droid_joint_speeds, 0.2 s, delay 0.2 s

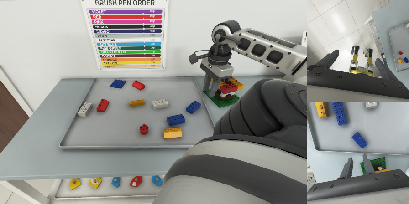R joints 105 120 -98 109 -96 97 -65, 198 -565 107, 0 -1 -100, 81 -59 0, 30. L joints 152 31 -121 93 -40 97 -130, 374 153 388, 0 0 -100, 0 -100 0, 110. Torso joints 344. Base. Head -53 41. Camera 91 -68 446, 46 -61 -65, -80 -60 0

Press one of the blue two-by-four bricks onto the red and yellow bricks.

[-0.10, -0.43, -0.33, 0.48, -0.05, -0.33, 0.96, 0.73, 0.00, 0.00, 0.00, 0.00, 0.00, 0.00, 0.00, 0.00, -0.001, 0.000, 0.000, 0.00, 0.00, 0.00]
